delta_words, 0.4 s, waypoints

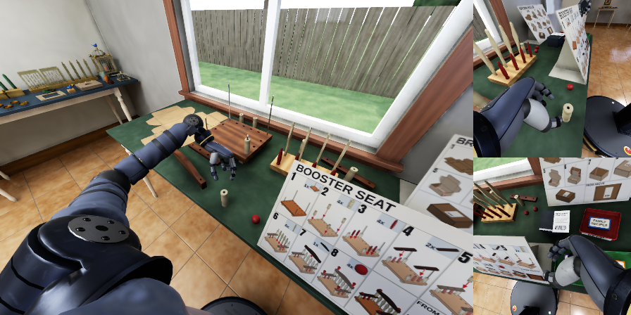R 508 338 -8, -73 65 21, 61 49 63, 28, tips 15 25 124, 23 68 125, 7 68 126, -10 41 66, -21 39 60. L -46 447 393, 3 83 -56, -100 2 -2, 25, tips 15 -19 124, 15 -75 126, 6 -44 74, -10 -41 66, -21 -39 59. Base. Head 31 42. Camera 563, 0 67 75, 100 0 0

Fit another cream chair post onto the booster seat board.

R right 0 close 1t500500500i500500500m500500500r500500500l500500500 L right 1 down 63 near 38 cw 1 tipleft 1 close 1t500500500i500499500m500500500r500500499l500500500 B500500500 E499500
